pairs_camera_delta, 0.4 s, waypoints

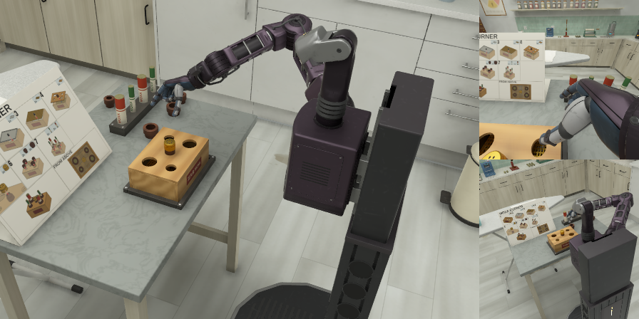R -220 -151 1497, -42 90 6, -80 -40 44, 50, tips 12 -3 104, 13 82 106, 5 36 62, -8 35 54, -18 33 49. Base. Camera 996, 5 -78 -63

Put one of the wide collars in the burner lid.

position x=-38 y=+14 z=+142 rotation rx=-3.2 ry=+8.4 rz=+10.0 grip=+1 thumb thumb_x=+0 thumb_y=+0 thumb_z=+0 index index_x=+0 index_y=+1 index_z=+0 middle middle_x=+0 middle_y=+0 middle_z=+0 ring ring_x=+0 ring_y=-1 ring_z=+1 little little_x=+0 little_y=+0 little_z=+0
